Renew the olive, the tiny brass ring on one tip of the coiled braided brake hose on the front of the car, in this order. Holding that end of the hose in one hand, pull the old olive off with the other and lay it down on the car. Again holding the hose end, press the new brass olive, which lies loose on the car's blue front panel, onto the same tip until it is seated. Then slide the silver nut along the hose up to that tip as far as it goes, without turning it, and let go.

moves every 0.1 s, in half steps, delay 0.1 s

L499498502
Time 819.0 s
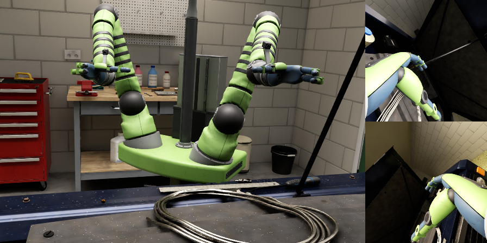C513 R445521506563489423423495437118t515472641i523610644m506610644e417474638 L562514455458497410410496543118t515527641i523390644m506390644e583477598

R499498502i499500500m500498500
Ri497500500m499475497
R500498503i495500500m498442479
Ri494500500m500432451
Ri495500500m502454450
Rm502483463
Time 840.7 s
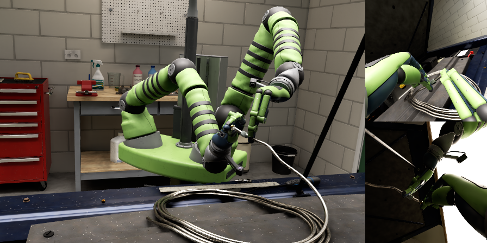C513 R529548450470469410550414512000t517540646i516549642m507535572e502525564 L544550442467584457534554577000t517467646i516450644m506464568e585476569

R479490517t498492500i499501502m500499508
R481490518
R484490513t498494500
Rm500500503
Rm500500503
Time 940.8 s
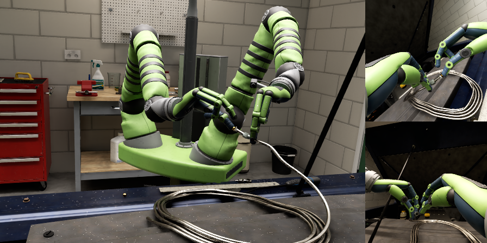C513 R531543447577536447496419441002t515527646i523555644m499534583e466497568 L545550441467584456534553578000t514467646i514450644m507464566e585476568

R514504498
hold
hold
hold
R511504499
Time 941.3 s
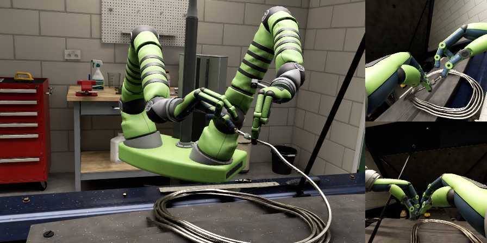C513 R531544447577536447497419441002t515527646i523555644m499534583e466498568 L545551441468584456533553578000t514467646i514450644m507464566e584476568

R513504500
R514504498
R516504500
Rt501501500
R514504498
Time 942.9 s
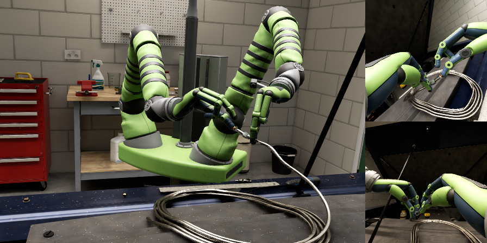C513 R530543448577536447497419441001t516528646i523555644m499534583e465497568 L545550441467584456534553577000t514467646i514450644m507464566e585476568

R484490510
R486490512t499499500
R487492510t499500500
R491494508
hold
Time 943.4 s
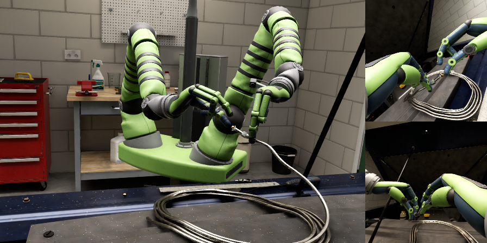C513 R528542449577535447496419441002t515527646i523555644m499534583e464495570 L544550442467584457534554577000t514467646i514450644m507464566e585476569

hold
hold
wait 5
R498496506492502504500t500497500i502502500
R497498507485506506500i502503500e517500504
R496498512474510513500e526502506
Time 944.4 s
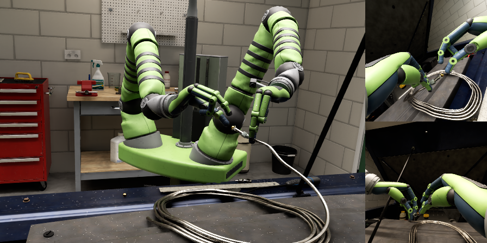C513 R527542449576535446497418443004t515526646i524556644m499534583e463495570 L544550441467584457534554577000t514467646i514450644m507464566e585476569

R496500515468512515500e532504505
R499500517462516518500i498501500m501500500
R498502516459518519500i497501500m502500499
R500504516460520522500i497500500
R500506513460522522500m502500500
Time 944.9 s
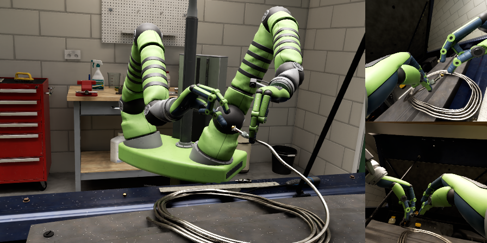C513 R526542451567528431502407463006t515525646i522558644m501534582e469496571 L544550442467584457534554577000t514467646i514450644m507464566e585476569

R503506512463526521500
R504506511463528521500
R507506511464530520500i499500500m501500500
R507506511464530520500i498500500m502500499e556522501
R508506509467532519500i498500500e560526502
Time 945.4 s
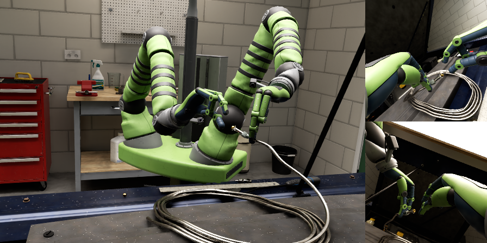C513 R526542451551518416510402485006t515525646i521558644m503534582e477498571 L544550441467584457534554577000t514467646i514451644m507464566e585476569

R507506508468534521500i498500500
R509508507471534520500i498500500
R509508507471536520500i498500500
R511508506473538522500
R512508504474538520500i499500500m501500499
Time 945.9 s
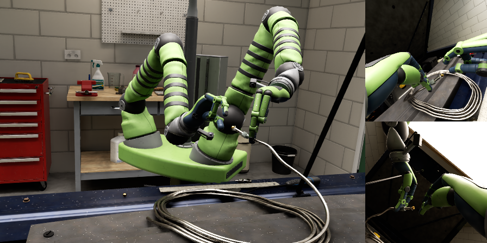C513 R527544452527502404524403505006t516525646i517558644m504534582e488503572 L544550441467584457534554577000t514467646i514451644m507464566e585476569

R513508503477540520500i498500500
R513508503477540520500i499500500
R514508501478542521500m499500500
R514508501479542519500i499499500
R514510498481542521500
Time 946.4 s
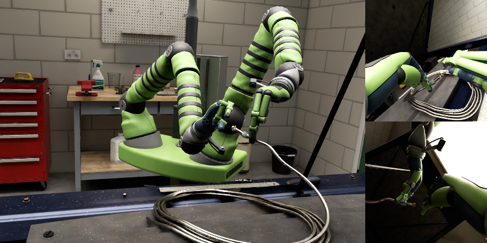C513 R528545452503489401538408511006t516525647i516558644m505534581e499511573 L544550441467584457534554577000t514467646i514451644m507464566e585476569

R517510498482542519500
R515510497485542519500
R517508498486540517500
R514508498489534514500i500500499
R510506498491526511500
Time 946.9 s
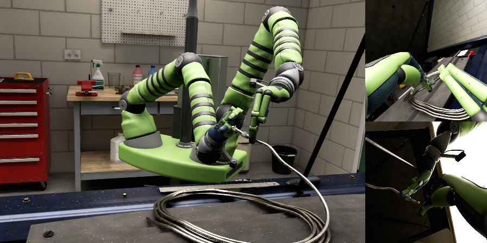C513 R530546451475475407554416508006t516525647i516558644m504534581e508520573 L544550441467584457534554577000t514467646i514450644m507464566e585476569

Rm499500500
hold
hold
Ri500499500
hold
Rm499500500
Ri501500500
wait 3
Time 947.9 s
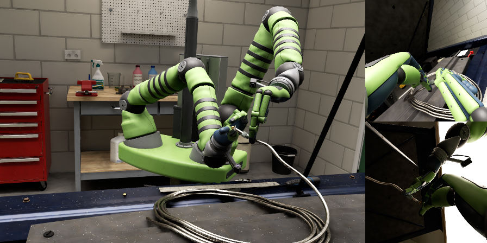C513 R530547450468471410558419505006t516525647i518558644m503534581e511524572 L544550441467584457534554577000t514467646i514450644m507464566e585476569

hold
R500498503498498496500
R503498502498494490500
R506498499497488485500
R506498499496486479500
R507498498496486479500i501500500
R507500498497488482500
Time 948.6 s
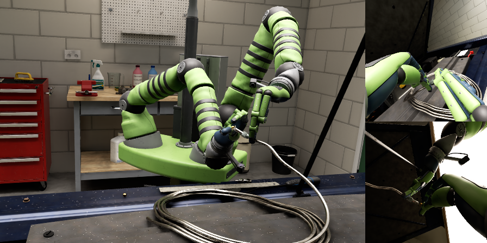C513 R531547450471472408550414510006t516525647i518558644m503534581e510525571 L544550441467584457534554577000t514467646i514450644m507464566e585476569

R509502495
R509502495i499500500
R508502496
hold
hold
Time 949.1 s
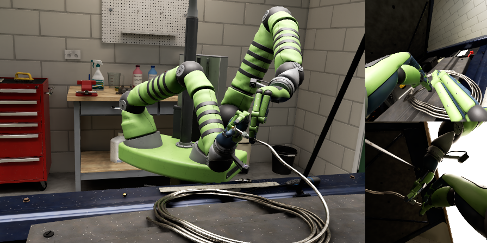C513 R534548449473473408544411513006t516525647i518558644m503534581e509527569 L544550441467584457534554577000t514467646i514450644m507464566e585476569

hold
Rt500503500i499499500m501500500
Rt500505500i499497500
hold
Rt499505500i499496500
Rt499504499i499496500
Rt499504499i499496500
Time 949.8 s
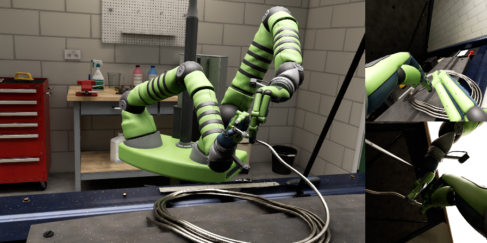C513 R534548448473473407544411513000t515530647i517556644m504534581e509528569 L544550441467584457534554577000t514467646i514450644m507464566e585476569

Rt500504500i500495500
Rt500501500i500498499
Rt500505500i500495497m501500498
Rt500510500i500492496m501500496
Rt500512499i500490496m501500496
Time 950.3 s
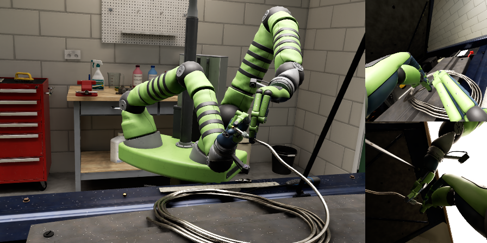C513 R534548448473473407544411513000t516531646i516553643m505534580e509528569 L544550441467584457534554577000t514467646i514450644m507464566e585476569

Rm501500496
Rm501500496
Rm501500496
Rm501500496
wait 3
R496496505
hold
R495494506
